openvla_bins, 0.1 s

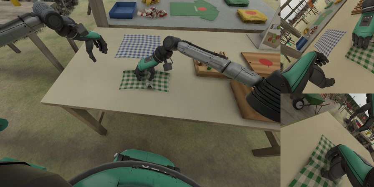R 25 -81 580, 3 54 84, -100 -6 7, 39, tips 15 18 124, 21 73 125, 4 72 125, -12 69 122, -28 71 109. L -197 -185 519, 3 56 83, -49 73 -48, 56, tips 15 -11 125, 21 -83 126, 4 -82 126, -12 -83 122, -28 -85 109. Base. Head 11 49. Camera 453, -3 -56 -83

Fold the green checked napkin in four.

128 128 128 128 128 128 84 128 128 128 128 127 128 128 127 128 128 126 128 128 127 128 128 128 128 128 128 128 149 128 128 128 128 128 128 128 128 128 128 128 128 128 128 128 128 128 128 128 128
